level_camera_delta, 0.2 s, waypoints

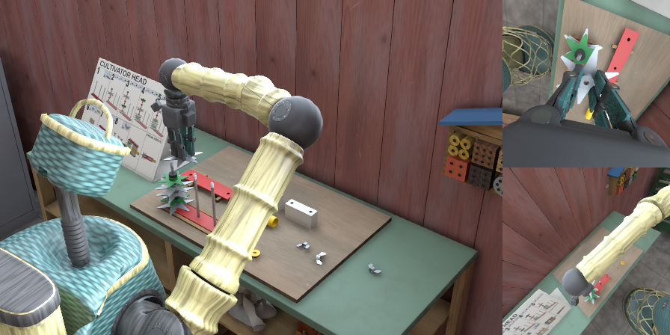R -222 983 1636, 0 100 -1, 67 0 75, 21. Camera 1194, -2 54 84, 100 3 0

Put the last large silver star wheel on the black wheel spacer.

R464513501501499500492
